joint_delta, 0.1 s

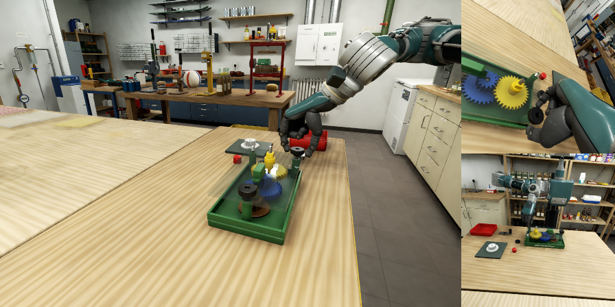R joints 115 69 -115 138 58 -80 90, 437 -209 91, 0 1 -100, 96 -29 0, 23, tips 15 21 124, 15 73 125, 6 43 74, -10 41 66, -21 39 60. Torso joints 655. Base. Camera 383 331 290, 35 -86 -37, -93 -38 -1

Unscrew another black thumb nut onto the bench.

R472386525462564325796499t501501500i500500500m500500500r500500500l500500500 B500500500
